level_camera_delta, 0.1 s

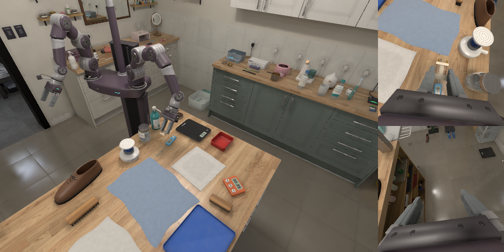R -881 714 1048, -40 73 -55, -81 0 59, 94. L -121 797 892, -34 80 -49, -84 -2 54, 31. Base. Camera 960, 2 65 76, 100 -3 0

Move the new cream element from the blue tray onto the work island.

R500500500500500500500 L551520494501492498469 B500500500
